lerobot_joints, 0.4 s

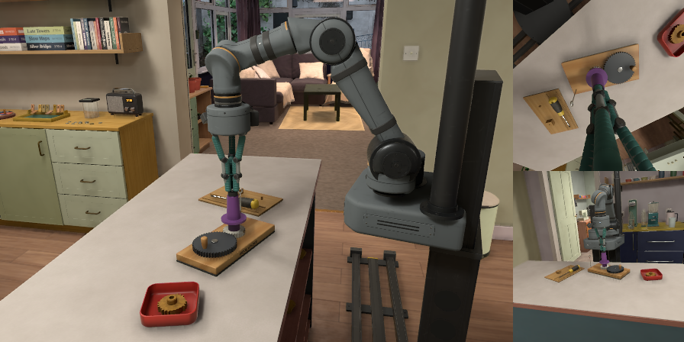R joints -93 77 23 86 -25 86 149, 413 255 156, -1 0 -100, -37 93 0, 6. Torso joints 703. Base. Camera -56 1077 520, 42 -85 -33, -90 -43 -2
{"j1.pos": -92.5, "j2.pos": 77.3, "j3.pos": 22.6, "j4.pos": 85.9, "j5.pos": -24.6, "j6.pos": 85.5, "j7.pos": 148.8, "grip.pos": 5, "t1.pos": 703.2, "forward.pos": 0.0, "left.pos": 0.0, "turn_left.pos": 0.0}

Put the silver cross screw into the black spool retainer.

{"j1.pos": -93.9, "j2.pos": 78.7, "j3.pos": 22.9, "j4.pos": 84.6, "j5.pos": -25.2, "j6.pos": 86.4, "j7.pos": 154.3, "grip.pos": 0, "t1.pos": 703.7, "forward.pos": 0.0, "left.pos": 0.2, "turn_left.pos": 0.0}
